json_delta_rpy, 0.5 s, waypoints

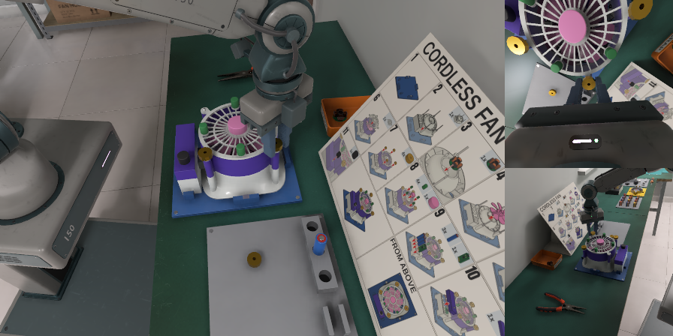R 586 50 120, 0 -1 -100, 66 75 -1, 24. Camera 605 -335 542, -10 61 -78, 99 10 -5

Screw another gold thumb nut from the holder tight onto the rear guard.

{"arm": {"position": {"x": -0.4, "y": -0.3, "z": 0.9}, "rotation": {"roll": 0.6, "pitch": -0.8, "yaw": -66.5}, "grip": 0.00}}
